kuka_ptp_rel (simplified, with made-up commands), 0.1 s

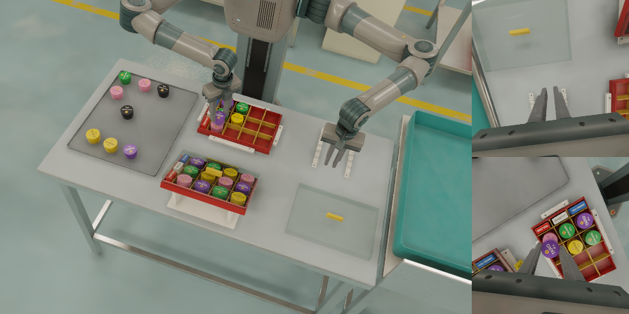R joints 99 15 -97 102 -82 84 34, 547 15 99, 0 -1 -100, -79 61 0, 46. L joints 107 62 -110 97 -83 84 35, 596 448 102, 0 0 -100, 2 -100 0, 17. Torso joints 637. Base. Camera 1521 318 1277, -57 -13 -81, -33 94 8

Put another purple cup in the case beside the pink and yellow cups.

R: PTP_REL {A1 -0.34, A2 -1.46, A3 -0.06, A4 -1.21, A5 -0.14, A6 -0.10, A7 1.27}
R: GRIP(44.2)
